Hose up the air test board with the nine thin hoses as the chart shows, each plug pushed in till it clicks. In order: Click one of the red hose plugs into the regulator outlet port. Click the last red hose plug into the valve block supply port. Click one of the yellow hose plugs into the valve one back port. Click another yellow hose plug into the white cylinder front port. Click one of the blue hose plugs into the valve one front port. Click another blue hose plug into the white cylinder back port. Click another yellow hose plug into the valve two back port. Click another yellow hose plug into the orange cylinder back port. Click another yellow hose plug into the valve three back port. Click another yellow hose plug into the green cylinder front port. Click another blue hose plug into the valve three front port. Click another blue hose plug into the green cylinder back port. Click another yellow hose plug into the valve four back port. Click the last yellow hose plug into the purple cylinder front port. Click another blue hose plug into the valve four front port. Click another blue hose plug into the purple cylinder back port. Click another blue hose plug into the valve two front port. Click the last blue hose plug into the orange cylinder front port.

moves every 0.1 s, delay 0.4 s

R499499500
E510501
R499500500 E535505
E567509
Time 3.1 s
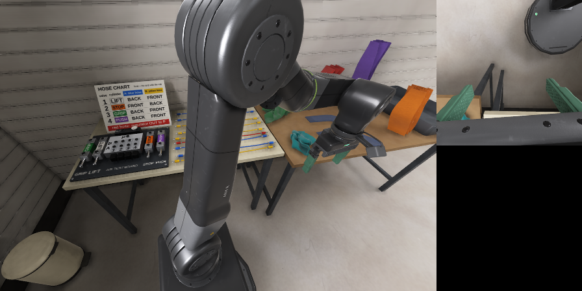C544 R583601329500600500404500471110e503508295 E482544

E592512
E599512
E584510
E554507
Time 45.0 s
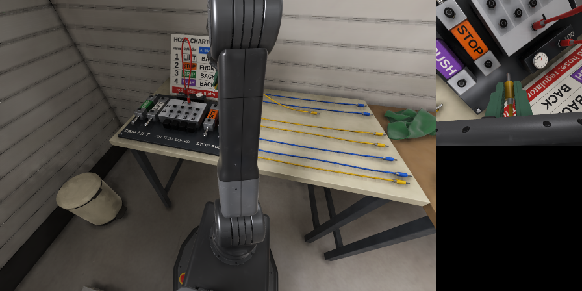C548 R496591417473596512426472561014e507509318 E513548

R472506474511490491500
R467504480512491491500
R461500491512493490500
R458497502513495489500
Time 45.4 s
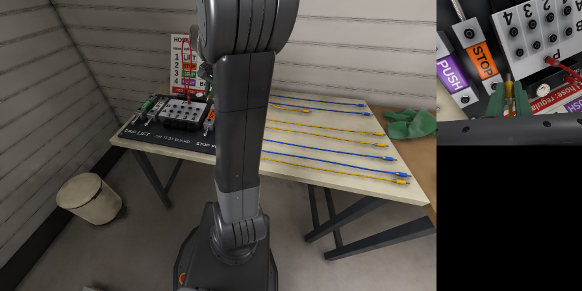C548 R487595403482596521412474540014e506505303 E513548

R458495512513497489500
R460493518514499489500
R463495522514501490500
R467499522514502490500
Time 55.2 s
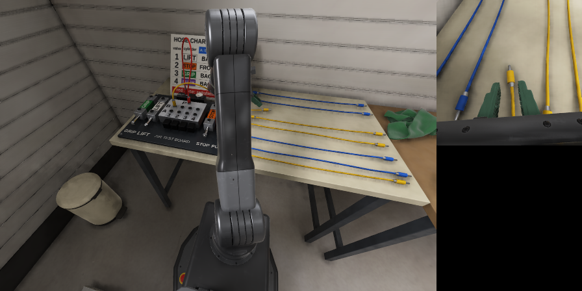C548 R552612419576565500500499400027e506523344 E513548

R499499499
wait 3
R508504498500499499500
R515508497501498499500
R520510497
R520511498500498500500
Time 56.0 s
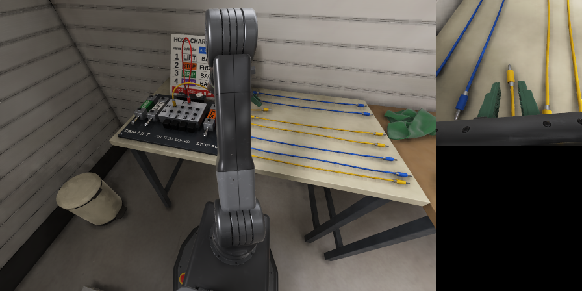C548 R552612419576565500500499400027e506523344 E513548

R514512499
R507510499
R503508499
R502506499
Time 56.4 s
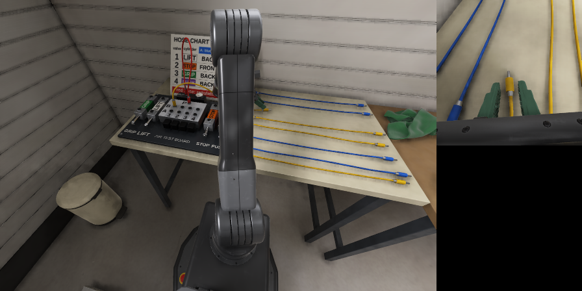C548 R560616419577564502503500400027e509523345 E513548

R502503499
hold
hold
R500499499501500500474
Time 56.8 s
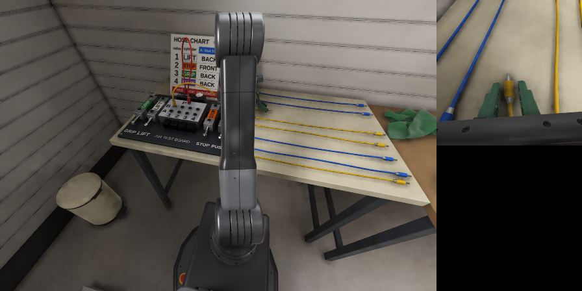C548 R562621419577564502504500400027e510525347 E513548

hold
hold
hold
hold
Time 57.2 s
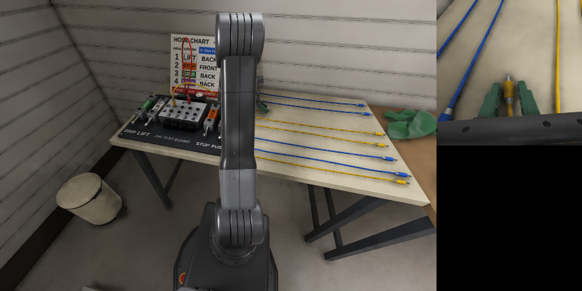C548 R562621419577564503504500400027e510525348 E513548

hold
hold
hold
R499494499
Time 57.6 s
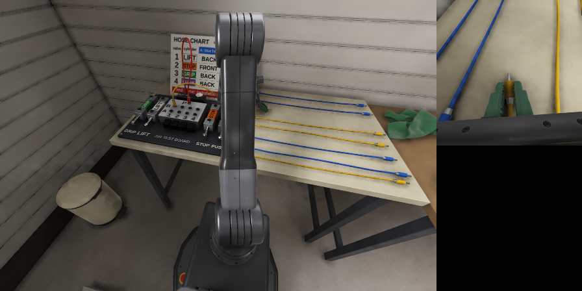C548 R562621418577564503504500400014e510525347 E513548

R498487498500501501500
R493479495502504503500
R486474491505506506500
R476474487507509509500
R468477483508511510500
R464482482509511510500
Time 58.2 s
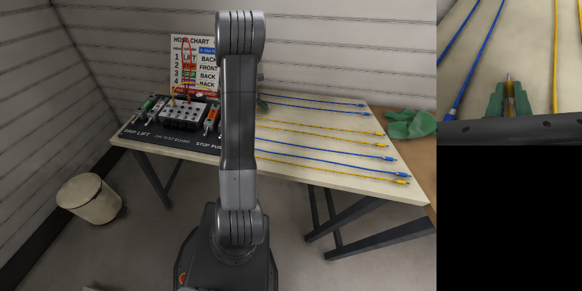C548 R561616418575566502501502400014e510522344 E513548

R463485482510511510500
R463487482511512510500
R462489482512512510500
R461490482512511509500
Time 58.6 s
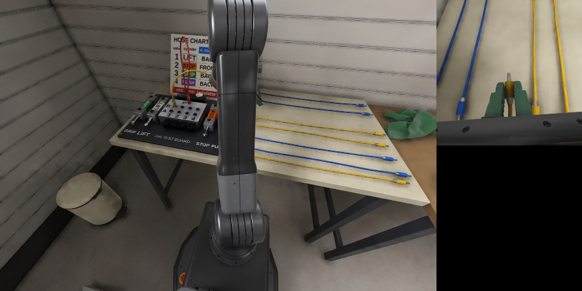C548 R550607412567574500488512401014e507517335 E513548

R461492482511511509500
R461493483512511509500
R461494483512510509500
R461495483512510509500
